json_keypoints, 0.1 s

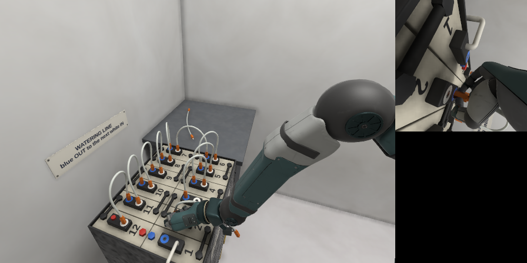R 601 397 891, 82 -6 -57, 6 100 -2, 3, tips 16 33 108, 18 57 110, 7 45 63. Base. Camera 229 551 1479, 70 -47 -54, -57 -82 -1
{"arm": {"points": [502.4, 404.3, 958.7, 600.2, 385.5, 890.9, 601.6, 408.1, 890.4], "thumb": [16.0, 33.3, 107.5], "index": [18.1, 57.1, 110.1], "middle": [6.8, 44.8, 63.0]}, "base": [0.0, 0.0, 0.000]}

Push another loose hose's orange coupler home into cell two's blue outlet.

{"arm": {"points": [503.3, 404.8, 957.3, 601.0, 382.0, 889.8, 602.9, 411.6, 889.1], "thumb": [16.0, 27.3, 108.5], "index": [18.1, 63.1, 109.1], "middle": [6.8, 44.8, 64.0]}, "base": [0.3, 0.0, 0.000]}
